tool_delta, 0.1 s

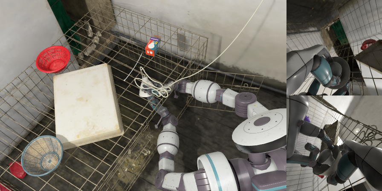R -130 1481 1033, -91 -4 41, -34 -50 -80, 82, tips 21 8 153, 30 116 154, 5 106 155. L -129 1534 1000, -31 -91 28, 41 -40 -82, 34, tips 21 -21 153, 21 -95 155, 8 -56 79. Camera 1975, -9 84 54, 99 11 0

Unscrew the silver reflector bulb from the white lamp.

R500499499500500500485t503513500i500490501m500498500 L499501499513514465485t501489499i502511499m500501501
